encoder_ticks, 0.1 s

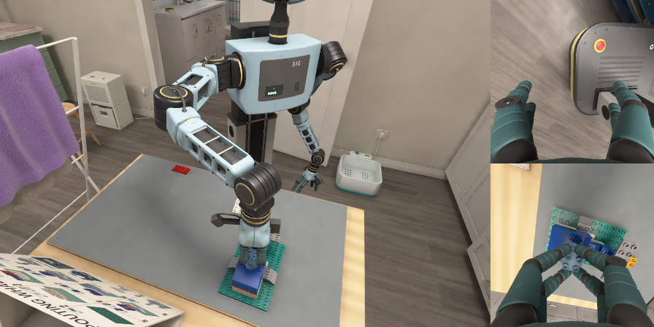R joints 94 48 -101 69 -85 83 49, 570 -340 946, 0 0 -100, -88 48 0, 3, tips 20 -9 131, 19 11 130, -19 8 130, -19 -9 129. L joints -34 -7 24 69 -154 42 -134, 59 268 468, 0 -18 -98, 0 -98 18, 112, tips 19 66 131, 19 -66 131, -19 -66 131, -19 66 131. Torso joints 701. Base. Camera 876 -520 1499, -70 35 -62, 43 90 3
3120,2589,897,2831,1086,2997,2611,3,20,-9,131,19,11,130,-19,8,130,-19,-9,129,1656,1969,2318,2830,298,2523,518,112,19,66,131,19,-66,131,-19,-66,131,-19,66,131,701,0,0,2048

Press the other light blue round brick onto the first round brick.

3112,2586,895,2824,1085,2989,2608,0,19,-3,128,19,3,127,-19,1,127,-19,-3,127,1657,1969,2318,2830,296,2524,520,112,19,66,131,19,-66,131,-19,-66,131,-19,66,131,701,0,0,2048
